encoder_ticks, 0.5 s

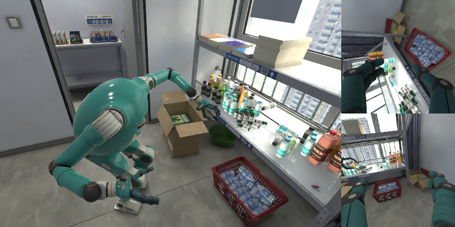R joints -14 17 54 138 120 -49 31, 331 -386 790, 91 41 -7, 40 -91 -8, 126, tips 0 -75 146, 12 74 147, -12 74 147. L joints 47 90 -21 127 41 -36 48, 585 257 745, 76 -34 -55, -49 24 -84, 60, tips 0 39 146, 12 -38 147, -12 -38 147. Torso joints 253. Base. Camera 488 -851 1459, -16 82 -54, 98 20 2
1891,2237,2661,3615,3415,1487,2402,126,0,-75,146,12,74,147,-12,74,147,2585,3068,1804,3491,2512,1633,2599,60,0,39,146,12,-38,147,-12,-38,147,253,0,0,2048

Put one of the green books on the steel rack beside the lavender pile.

1890,2236,2662,3617,3415,1487,2402,126,0,-75,146,12,74,147,-12,74,147,2583,3070,1805,3491,2511,1635,2601,60,0,39,146,12,-38,147,-12,-39,147,253,-8,20,2049
